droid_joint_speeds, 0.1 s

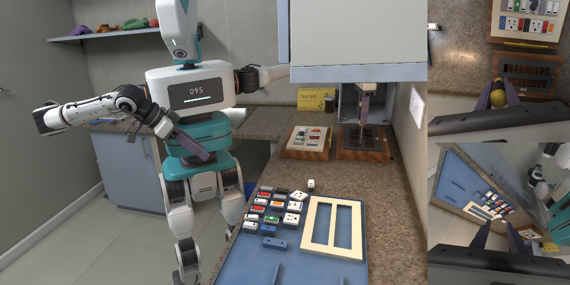R joints 97 52 -82 110 121 -65 -33, 421 -59 284, 0 67 -75, -100 0 0, 46. L joints 93 111 -82 88 89 -100 42, 221 672 181, 1 -1 -100, -91 42 -2, 29. Torso joints 383. Base. Camera 1238 -209 666, -90 21 -39, 27 96 -11

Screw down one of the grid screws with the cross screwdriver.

[0.00, 0.00, 0.00, 0.00, 0.00, 0.00, 0.00, 0.64, 0.14, -0.01, -0.08, 0.01, -0.08, -0.03, 2.24, 1.00, 0.001, 0.000, 0.000, 0.00]
